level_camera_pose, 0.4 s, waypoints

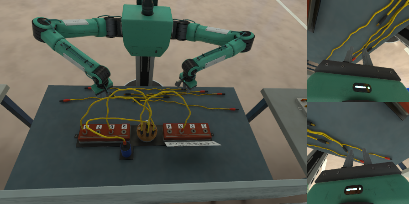R -250 813 618, -14 98 14, -75 -1 -66, 28. L 270 802 679, 15 99 8, -52 1 85, 28. Base. Camera 945, 6 81 58, 100 -7 0
R437703405486598514425499434028 L567700420515599508448501585028 B500500500

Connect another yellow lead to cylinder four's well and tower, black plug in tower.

R448709416460585534434499425028 L586708436548587513472501596028
